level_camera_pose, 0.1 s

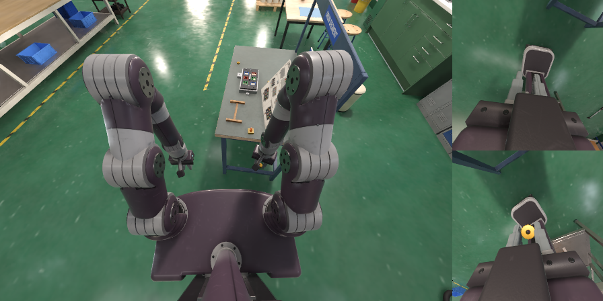R 166 676 300, 1 100 0, 91 -1 -40, 29. L -188 677 286, 1 100 0, 100 -1 1, 22. Base. Camera 885, 0 88 48, 100 0 0
R542669325501600500591499460029 L453669322501600500600499501022 B500500500

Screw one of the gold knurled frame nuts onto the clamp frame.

R542669325500600500591500460000 B506518490
